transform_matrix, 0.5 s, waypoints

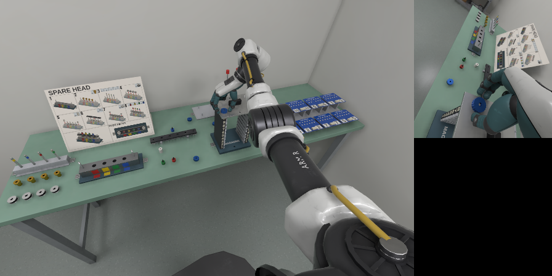R 588 -398 243, 0 1 -100, 37 93 1, 33, tips 15 23 124, 24 71 125, 6 71 125, -10 40 66, -21 39 59. Base. Head -28 45. Camera 68 -43 713, 62 -33 -71, -47 -88 0
matrix: -0.928 0.373 -0.001 0.588 0.373 0.928 0.009 -0.398 0.004 0.008 -1.000 0.243; gripper: 0.033; thumb: 0.015 0.023 0.124; index: 0.024 0.071 0.125; middle: 0.006 0.071 0.125; ring: -0.010 0.040 0.066; little: -0.021 0.039 0.059
base: 0.000 0.000 0.000
head: -0.487 0.786

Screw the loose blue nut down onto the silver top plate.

matrix: -0.916 0.402 0.005 0.588 0.402 0.916 0.006 -0.398 -0.002 0.007 -1.000 0.243; gripper: 0.023; thumb: 0.015 0.024 0.124; index: 0.024 0.061 0.125; middle: 0.006 0.063 0.125
